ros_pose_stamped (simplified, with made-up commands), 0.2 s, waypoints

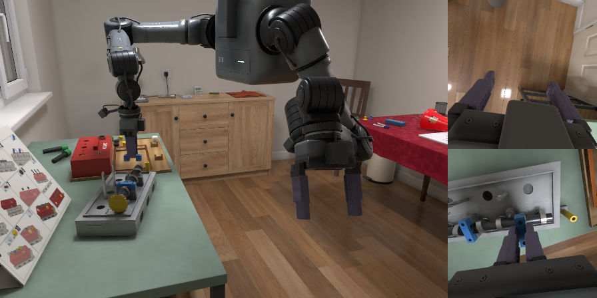R 405 -95 156, 1 0 -100, -41 -91 0, 15. L 221 596 227, 16 42 -90, 98 -19 9, 94. Base. Camera 634 980 511, -45 -84 -31, -88 47 1
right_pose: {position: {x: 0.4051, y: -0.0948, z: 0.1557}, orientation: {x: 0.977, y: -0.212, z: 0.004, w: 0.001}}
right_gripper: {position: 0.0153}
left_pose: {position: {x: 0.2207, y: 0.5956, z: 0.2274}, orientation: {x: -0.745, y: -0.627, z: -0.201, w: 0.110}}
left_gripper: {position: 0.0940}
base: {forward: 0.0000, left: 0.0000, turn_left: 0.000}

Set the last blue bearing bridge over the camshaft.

right_pose: {position: {x: 0.4120, y: -0.0718, z: 0.1427}, orientation: {x: 0.975, y: -0.224, z: 0.001, w: 0.000}}
right_gripper: {position: 0.0095}
left_pose: {position: {x: 0.2208, y: 0.5952, z: 0.2274}, orientation: {x: -0.745, y: -0.627, z: -0.201, w: 0.109}}
